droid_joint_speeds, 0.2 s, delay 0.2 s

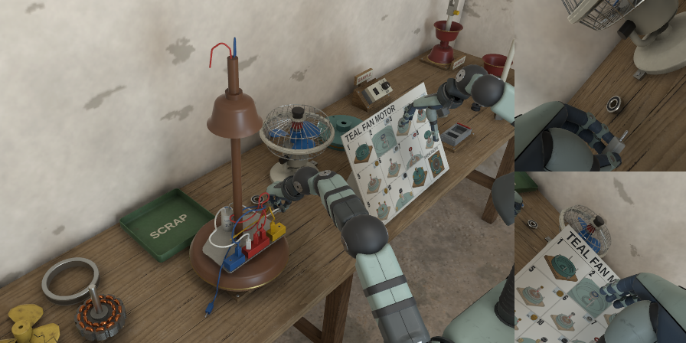R joints 170 19 31 76 59 -49 -41, 500 -242 313, 0 0 -100, 100 0 0, 81, tips 13 -10 103, 18 89 104, 3 90 105, -11 90 102. L joints 130 -9 24 59 30 -27 1, 686 57 76, 7 -4 -100, -99 -11 -6, 7, tips 13 -29 105, 20 -49 105, 4 -48 105, -8 -35 49. Torso joints 475. Camera -159 769 1060, 63 -47 -61, -60 -80 0

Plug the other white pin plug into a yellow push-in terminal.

[-0.01, -0.01, -0.01, -0.02, 0.00, -0.01, -0.01, 0.00, 0.000, 0.000, 0.000, 0.000, 0.000, 0.000, 0.000, 0.000, 0.000, 0.000, 0.000, 0.000, 0.68, 0.59, 0.24, 1.34, -0.32, 0.92, -0.44, 1.00, 0.000, 0.000, 0.000, 0.000, 0.000, 0.000, -0.002, 0.005, -0.003, 0.000, 0.000, 0.000, -0.002]
